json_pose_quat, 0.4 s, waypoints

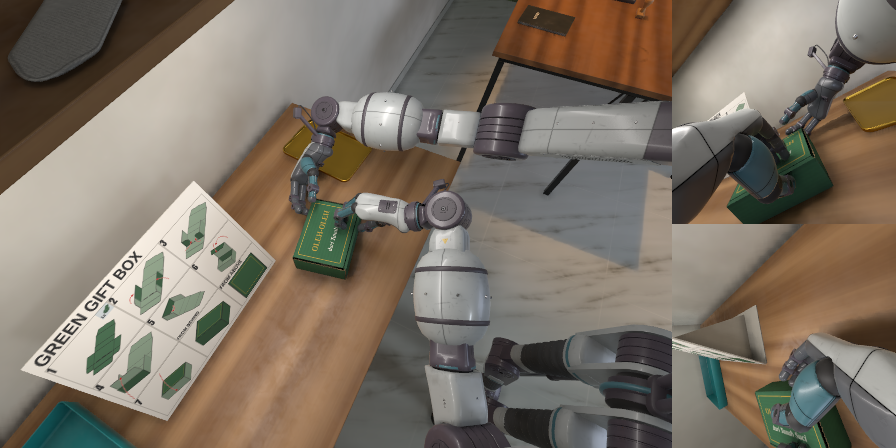R 735 -105 85, -54 84 -1, 47 29 -83, 41, tips 22 27 153, 30 88 154, 6 89 154. L 595 -109 74, 43 11 -90, -87 -24 -44, 29, tips 22 -34 153, 29 -83 155, 6 -84 154. Base. Camera 415 285 830, 26 -43 -87, -89 -46 -3
{"right": {"position": [0.735, -0.105, 0.085], "rotation": [0.705, -0.594, -0.388, -0.008], "gripper": 0.041, "thumb": [0.022, 0.027, 0.153], "index": [0.030, 0.088, 0.154], "middle": [0.006, 0.089, 0.154]}, "left": {"position": [0.595, -0.109, 0.074], "rotation": [0.177, -0.773, 0.593, -0.139], "gripper": 0.029, "thumb": [0.022, -0.034, 0.153], "index": [0.029, -0.083, 0.155], "middle": [0.006, -0.084, 0.154]}, "base": [0.000, 0.000, 0.000]}

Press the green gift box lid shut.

{"right": {"position": [0.736, -0.105, 0.083], "rotation": [0.707, -0.591, -0.388, -0.008], "gripper": 0.040, "thumb": [0.022, 0.028, 0.153], "index": [0.030, 0.089, 0.154], "middle": [0.006, 0.089, 0.155]}, "left": {"position": [0.597, -0.109, 0.059], "rotation": [0.169, -0.773, 0.596, -0.134], "gripper": 0.027, "index": [0.030, -0.082, 0.155], "middle": [0.006, -0.081, 0.156]}, "base": [0.000, 0.000, 0.001]}
